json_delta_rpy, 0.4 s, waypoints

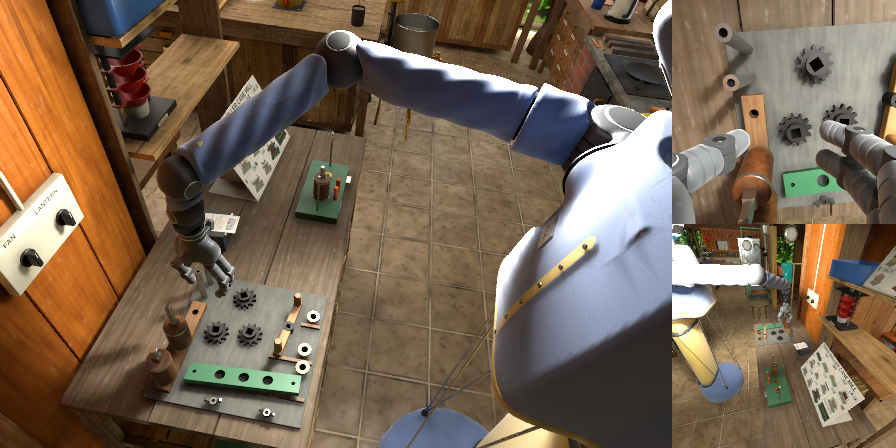R 853 20 181, -3 1 -100, -100 -2 3, 65, tips 0 -45 176, 15 43 178, -15 43 178. Base. Camera 396 560 1116, 16 -67 -73, -95 -31 7

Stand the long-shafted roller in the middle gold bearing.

{"arm": {"position": {"x": 36.1, "y": 101.1, "z": -5.2}, "rotation": {"roll": -0.2, "pitch": -0.9, "yaw": 0.1}, "thumb": {"thumb_x": 0.0, "thumb_y": 0.1, "thumb_z": 0.0}, "index": {"index_x": 0.0, "index_y": -0.3, "index_z": 0.1}, "middle": {"middle_x": 0.0, "middle_y": -0.4, "middle_z": 0.1}}}
